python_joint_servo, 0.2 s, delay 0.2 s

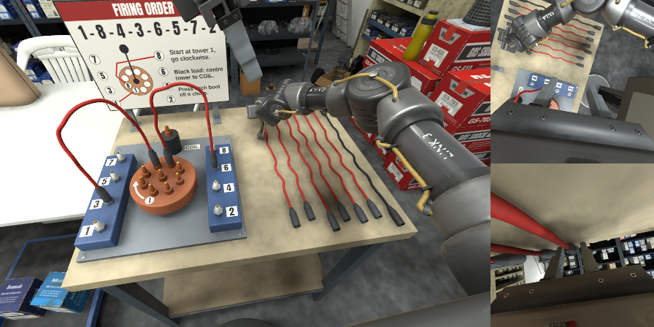R joints 90 14 -123 59 -26 -28 -43, 839 -198 16, 83 -4 -56, 4 100 -1, 30. L joints 137 7 -92 90 -61 45 108, 433 -71 385, 2 -41 -91, -100 -6 0, 56. Torso joints 669. Base. Head -10 48. Camera 128 -14 513, 66 -12 -74, -18 -98 0
right.servo_j([1.579, 0.246, -2.141, 1.032, -0.452, -0.488, -0.744])
right.gripper.move(0.030)
left.servo_j([2.396, 0.119, -1.609, 1.568, -1.062, 0.777, 1.885])
left.gripper.move(0.056)
torso.move(0.669)
base.move(0.000, 0.000, 0.000)
head.move(-0.183, 0.830)

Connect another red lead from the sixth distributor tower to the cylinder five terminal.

right.servo_j([1.579, 0.245, -2.142, 1.031, -0.452, -0.487, -0.744])
right.gripper.move(0.000)
